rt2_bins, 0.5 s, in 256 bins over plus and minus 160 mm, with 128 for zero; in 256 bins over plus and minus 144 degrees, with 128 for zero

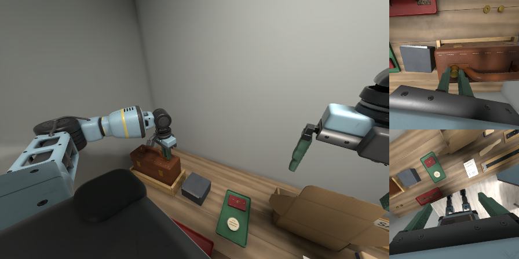R 360 -44 469, 0 0 -100, 0 -100 0, 110. L 394 470 210, 0 0 -100, 5 100 0, 19. Base. Camera 94 56 658, 67 53 -51, 62 -78 0

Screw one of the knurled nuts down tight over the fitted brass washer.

0 128 128 128 128 128 128 0 128 128 128 128 128 157 177 128 128 128
